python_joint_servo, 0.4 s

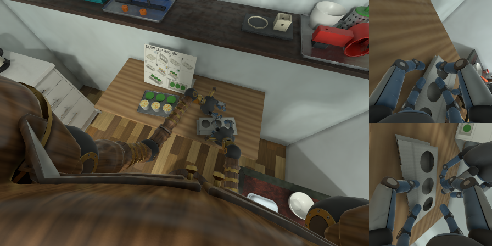R joints 9 -29 -14 119 6 -41 28, 524 -122 944, 74 19 -64, 62 -57 54, 84, tips 0 -52 178, 51 0 178, 0 51 179, -52 0 179. L joints 2 12 -21 80 50 -70 114, 650 -108 938, 14 -75 -64, 18 -62 76, 46, tips 0 33 179, 33 0 179, 0 -33 179, -33 0 179. Torso joints 599. Camera 94 15 1822, 42 11 -90, 24 -97 0
right.servo_j([0.152, -0.510, -0.239, 2.070, 0.106, -0.718, 0.488])
right.gripper.move(0.084)
right.move_thumb(0.000, -0.052, 0.178)
right.move_index(0.051, 0.000, 0.178)
right.move_middle(0.000, 0.051, 0.179)
right.move_ring(-0.052, 0.000, 0.179)
left.servo_j([0.038, 0.218, -0.361, 1.400, 0.875, -1.218, 1.994])
left.gripper.move(0.046)
left.move_thumb(0.000, 0.033, 0.179)
left.move_index(0.033, 0.000, 0.179)
left.move_middle(0.000, -0.033, 0.179)
left.move_ring(-0.033, 0.000, 0.179)
torso.move(0.599)

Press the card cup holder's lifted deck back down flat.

right.servo_j([0.141, -0.512, -0.219, 2.022, 0.130, -0.668, 0.468])
right.move_index(0.052, 0.000, 0.178)
right.move_ring(-0.052, 0.000, 0.178)
left.servo_j([0.029, 0.214, -0.361, 1.352, 0.886, -1.179, 1.958])
left.move_thumb(0.000, 0.032, 0.179)
left.move_middle(0.000, -0.032, 0.179)
